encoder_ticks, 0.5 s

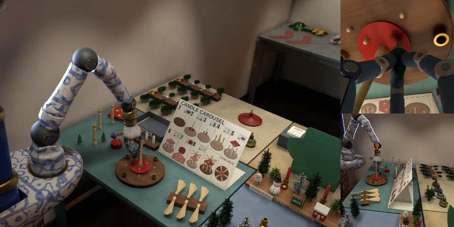R joints 20 25 5 122 -24 31 -30, 433 -146 840, 2 -18 -98, 81 58 -9, 9, tips 0 -10 146, 12 7 146, -12 7 146. Torso joints 492. Base. Camera -660 -1124 1937, 70 50 -51, 62 -78 9
2274,2337,2109,3439,1771,2399,1704,9,0,-10,146,12,7,146,-12,7,146,492,0,0,2048

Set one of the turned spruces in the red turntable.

2271,2341,2104,3446,1766,2387,1709,0,0,0,140,-4,1,136,3,0,137,492,0,0,2048
